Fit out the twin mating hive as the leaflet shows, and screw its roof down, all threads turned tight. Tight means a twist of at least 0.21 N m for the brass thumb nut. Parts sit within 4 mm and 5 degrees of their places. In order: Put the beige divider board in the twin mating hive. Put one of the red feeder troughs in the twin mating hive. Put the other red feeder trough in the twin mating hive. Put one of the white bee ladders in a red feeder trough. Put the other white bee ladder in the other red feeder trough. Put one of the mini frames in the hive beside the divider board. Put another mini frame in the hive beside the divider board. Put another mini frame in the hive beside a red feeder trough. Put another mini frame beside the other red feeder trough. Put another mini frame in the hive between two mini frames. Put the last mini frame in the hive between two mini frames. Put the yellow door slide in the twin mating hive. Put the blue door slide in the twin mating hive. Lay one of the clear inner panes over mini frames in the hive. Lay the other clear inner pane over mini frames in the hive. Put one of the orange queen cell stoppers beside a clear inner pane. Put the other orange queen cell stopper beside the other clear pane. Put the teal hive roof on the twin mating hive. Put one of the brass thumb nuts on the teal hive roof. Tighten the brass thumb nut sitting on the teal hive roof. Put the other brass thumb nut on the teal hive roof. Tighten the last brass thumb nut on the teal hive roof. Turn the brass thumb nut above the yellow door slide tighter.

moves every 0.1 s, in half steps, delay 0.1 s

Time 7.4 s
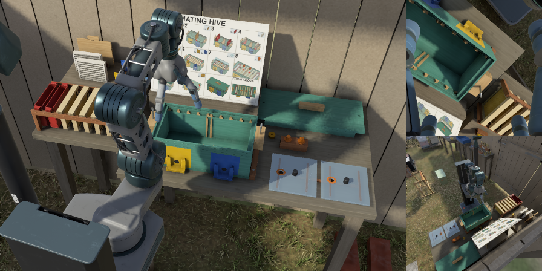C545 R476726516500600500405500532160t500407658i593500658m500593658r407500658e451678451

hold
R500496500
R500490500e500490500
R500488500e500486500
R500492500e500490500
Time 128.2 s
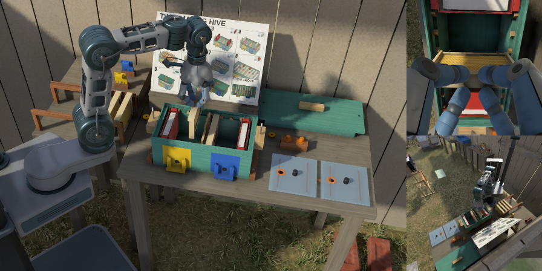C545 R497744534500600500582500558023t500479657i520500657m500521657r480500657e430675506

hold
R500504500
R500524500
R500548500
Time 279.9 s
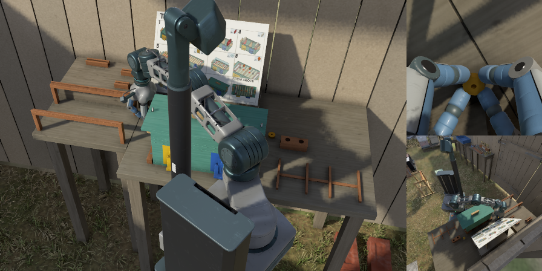C545 R447799578500600500493500600021t500479656i520500656m500519655r479500656e492721523

R498472499
hold
hold
R502500501t500514493i478500488m500480489r522500487
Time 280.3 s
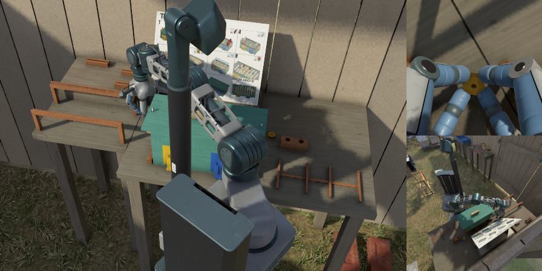C545 R446794578500600500493500600021t500479656i520500656m500519656r479500656e492718522

hold
hold
R501470496500488500500t500515493i477499487m500479488r524499487
R504436491500476500500t500515492i476499486m500478487r524499486
R505408486500466500500r525499486
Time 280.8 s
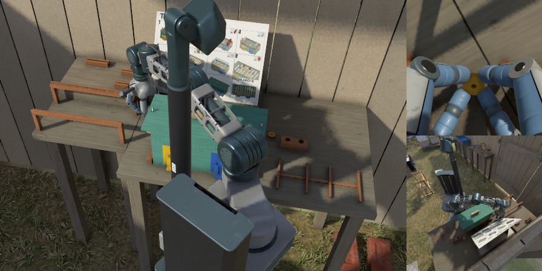C545 R446792578500600500490500599021t500479656i520500656m500519656r479500656e492718522

R506396485498458499500t500517491i474499484m500476485r526499484
R505390484498452499500i473499484r527499484
R506390482500448500500i473499484m500475485r527499484
R508402479500442500500i473499484r527499484
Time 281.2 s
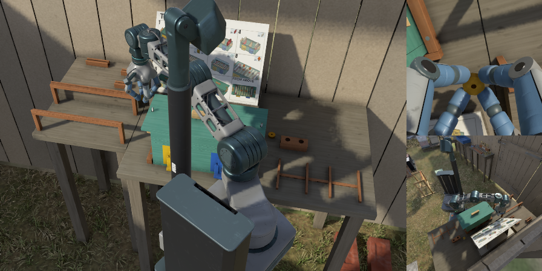C545 R448771575500600500461500592020t500480655i520500655m500519655r480500656e494709519

R508420476498436499500e499480484
R508446476498432499500e504488488
R508466476500430500500
R511478478500430500500
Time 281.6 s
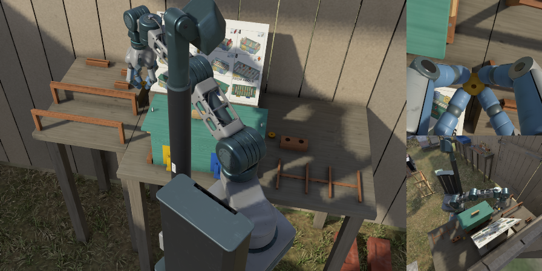C545 R449754570500600500424500565020t500480655i520500655m500519655r479500656e495704516

R508484476498432499500
R508490476498432499500
R508492476500432500500i473499484r527499483
R511492475500432500500i473499484r527499483
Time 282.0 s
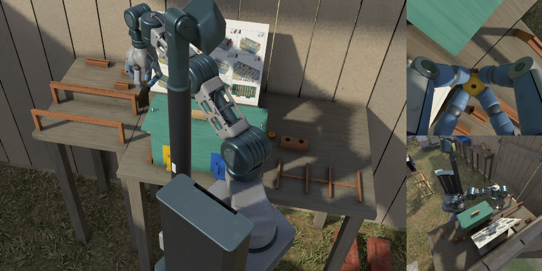C545 R451750565500600500402500519020t500480655i520500655m500519655r479500656e498700513

R508492476500432500500i473499484r527499483
R508494476500432500500i473499484r527499484
R509496477500430500500i473499484r527499484e520474480
R511496475498430499500i473498484r527498484e517476483
